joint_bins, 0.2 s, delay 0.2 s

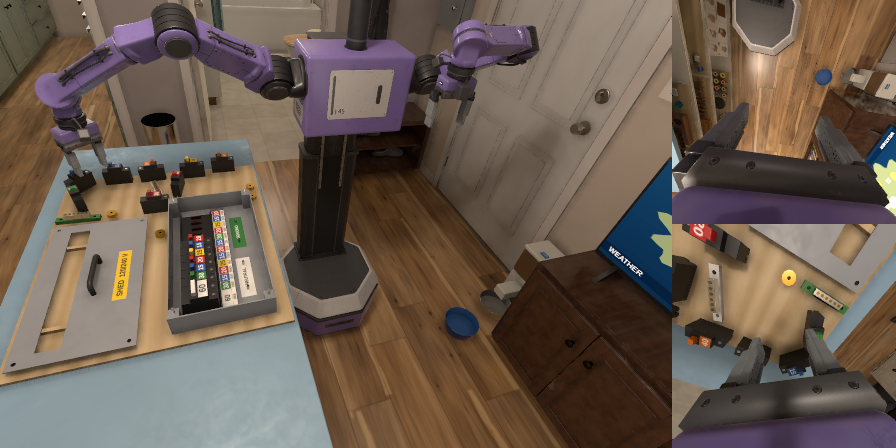R joints 147 48 -85 76 54 -69 55, 98 -772 958, 0 1 -100, 61 -79 0, 58. L joints 148 65 67 137 -13 -116 107, 301 197 1135, 0 0 -100, 0 100 0, 94. Torso joints 764. Base. Camera 1115 -430 1562, -70 28 -66, 30 95 9

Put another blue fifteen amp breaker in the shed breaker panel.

120 155 119 92 149 111 122 158 127 128 128 128 127 128 127 255 129 128 128 128
